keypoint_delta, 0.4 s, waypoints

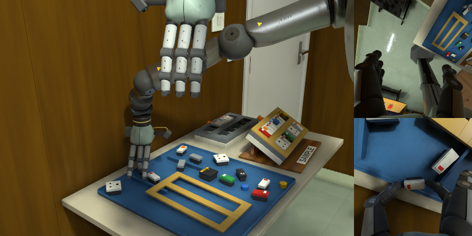R -122 564 1065, 0 100 0, -14 0 -99, 53, tips 0 -36 145, 23 99 132, 0 35 146, -23 102 129. L 22 142 582, 0 100 0, 28 0 96, 126, tips 0 76 145, 23 -74 147, 0 -74 147, -23 -74 147. Base. Camera 598, -1 35 94, 100 2 0

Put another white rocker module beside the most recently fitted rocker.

R501500501498500493500500505t500504500i500504496m500496500r500500500 L500500500 B500500500
